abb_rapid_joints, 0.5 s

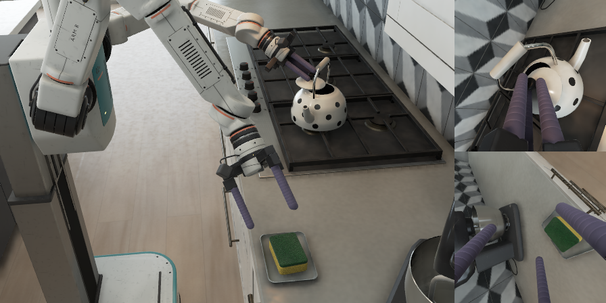R joints 159 5 -10 127 73 46 155, 542 -482 160, 32 -69 -65, -92 -7 -38, 116. L joints 92 55 88 108 50 37 -3, 749 110 188, 72 -50 -47, -69 -58 -44, 20. Torso joints 764. Camera 393 -1215 814, 5 83 -56, 100 -9 -3
T_ROB_R: MoveAbsJ [158.9,5.4,-9.5,127.3,73.1,45.6,155.5], vmax, fine, tool0;
T_ROB_R: g_MoveTo 116.0;
T_ROB_L: MoveAbsJ [91.9,54.9,87.6,108.2,49.5,37.4,-3.1], vmax, fine, tool0;
T_ROB_L: g_MoveTo 19.6;
Set_torso [763.9];

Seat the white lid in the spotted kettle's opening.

T_ROB_R: MoveAbsJ [159.0,5.4,-9.6,127.4,73.1,45.6,155.5], vmax, fine, tool0;
T_ROB_L: MoveAbsJ [91.0,50.3,87.3,103.2,48.7,36.2,-2.3], vmax, fine, tool0;
T_ROB_L: g_MoveTo 11.4;
